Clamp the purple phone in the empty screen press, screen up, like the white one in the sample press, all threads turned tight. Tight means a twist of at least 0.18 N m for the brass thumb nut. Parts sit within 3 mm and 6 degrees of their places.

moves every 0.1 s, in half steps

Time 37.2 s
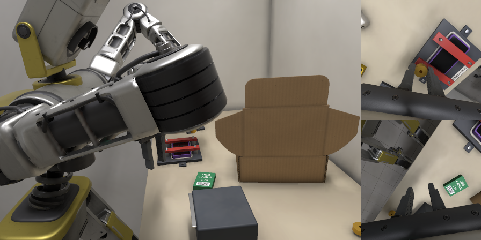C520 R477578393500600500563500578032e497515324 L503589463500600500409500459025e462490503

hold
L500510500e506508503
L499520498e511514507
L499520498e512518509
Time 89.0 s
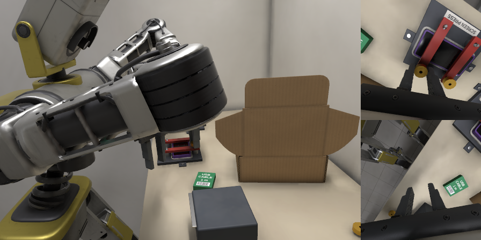C520 R477578393500600500563500578032e497515324 L504593445500600500473500596027e477504503

L502500499500618500500
L502500499499620498500e501516509
L502500499499620498500
L499500498500620500500
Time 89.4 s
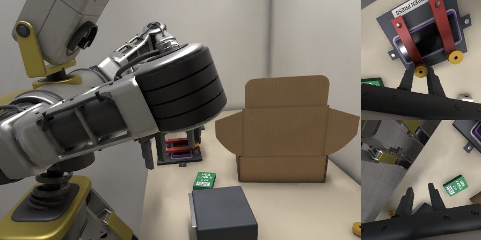C520 R477578393500600500563500578032e497515324 L504593445500600500567500574027e477507505

L499500498500618500500e500516507
L499500498500614500500
L499500498500586500500
L499500498500556500500
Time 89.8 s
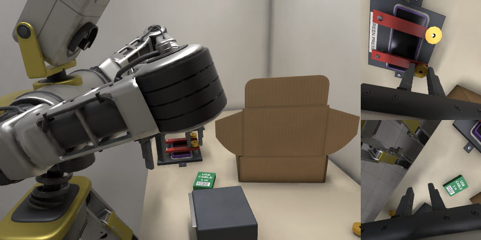C520 R477578393500600500563500578032e497515324 L504593445500600500600500505027e477509506

L499500498500542500500e501490495
L499500498500540500500
L499500498500540500500
L499500498498544501500
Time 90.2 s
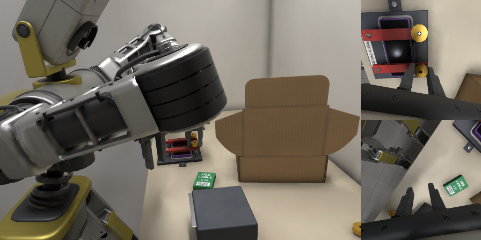C520 R477578393500600500563500578032e497515324 L504593445500600500596500473027e477508505

L499500498498572501500
L499500498500596500500
L499500498500584500500
L499500498500556500500
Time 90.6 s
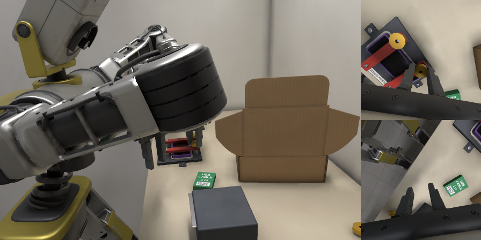C520 R477578393500600500563500578032e497515324 L504593445500600500566500425027e477509506

L499500498500542500500
L499500498500540500500
L499500498500540500500e499488494
L499500498500544500500
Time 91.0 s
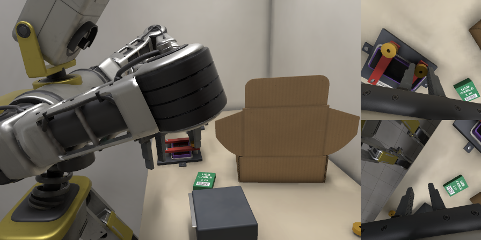C520 R477578393500600500563500578032e497515324 L504593445500600500539500408027e477509505

L499500498500572500500
L499500498498602501500
L499500498498616501500
L499500498500620500500
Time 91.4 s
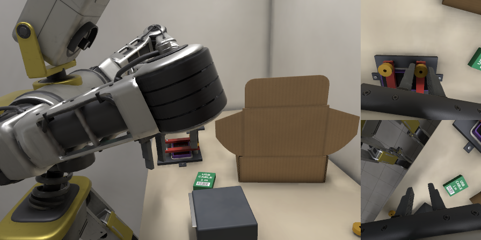C520 R477578393500600500563500578032e497515324 L504594445500600500483500401027e477509506

L499500498500620500500
L499500498500610500500e501514506
L500500500500570500500
hold
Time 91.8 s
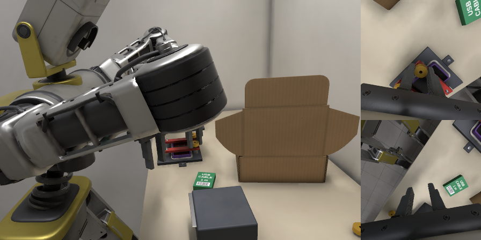C520 R477578393500600500563500578032e497515324 L504594445500600500414500448027e477511507

hold
L499500498500500500500
L499500498500492500515
L499500498500450500500
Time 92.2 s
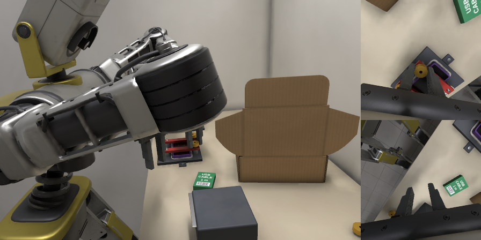C520 R477578393500600500563500578032e497515324 L504594445500600500415500448037e477511506

L500500500500406500500
L501500502500386500500
L501500502500380500500e500492496
L500500500500380500500
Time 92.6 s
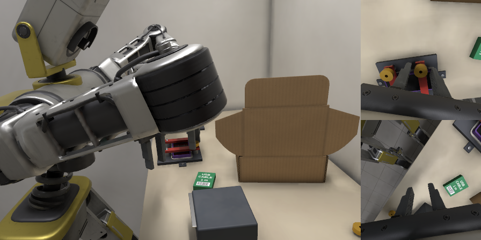C520 R477578393500600500563500578032e497515324 L504594445500600500477500403042e477509505

L500500500500382500500
L500500500500382500500e500490493
L500500500500380500500
L500500500500380500500
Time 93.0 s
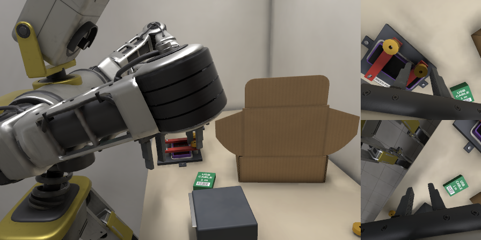C520 R477578393500600500563500578032e497515324 L504594445500600500562500421042e477506504

L500500500500382500500
L500500500500382500500e500490493
L500500500500380500500
L500500500500380500500
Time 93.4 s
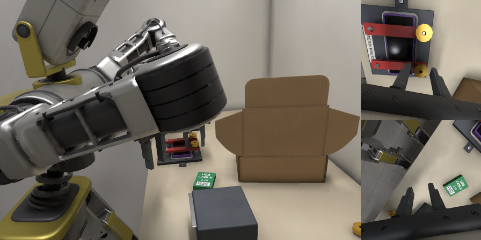C520 R477578393500600500563500578032e497515324 L504594445500600500600500499042e477503502

L499500498500382500500
L500500500500382500500
L500500500498380501500e499502503
L500500500498380501500e500508507
